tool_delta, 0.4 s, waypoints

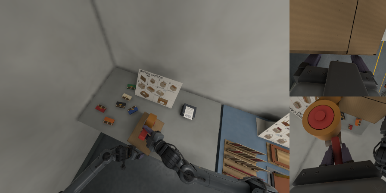R -1 646 105, -57 49 66, -38 56 -74, 26. L -58 893 -9, 41 91 6, 80 -33 -50, 94. Base. Head 0 63. Camera 1033, 0 89 45, 100 0 0

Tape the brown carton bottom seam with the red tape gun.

R520465516497500504484 L538496509500500500500 B500500500
